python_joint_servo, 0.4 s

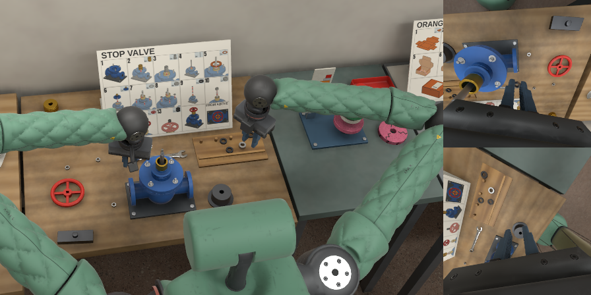R joints 111 60 -101 130 -77 89 125, 579 -241 991, 0 0 -100, -83 -56 0, 23. L joints 125 40 -119 130 -80 69 61, 592 109 968, 13 1 -99, 36 93 6, 12. Torso joints 550. Base. Camera -459 309 2437, 56 -25 -79, -29 -95 10
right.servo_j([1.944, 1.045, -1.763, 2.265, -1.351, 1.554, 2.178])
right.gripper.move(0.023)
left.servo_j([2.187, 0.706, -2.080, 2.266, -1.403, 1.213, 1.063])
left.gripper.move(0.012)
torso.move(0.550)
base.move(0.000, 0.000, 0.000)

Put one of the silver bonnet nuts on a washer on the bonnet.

right.servo_j([1.944, 1.044, -1.763, 2.265, -1.349, 1.553, 2.180])
left.servo_j([2.239, 0.603, -2.081, 2.344, -1.436, 1.167, 1.647])
left.gripper.move(0.000)
torso.move(0.551)
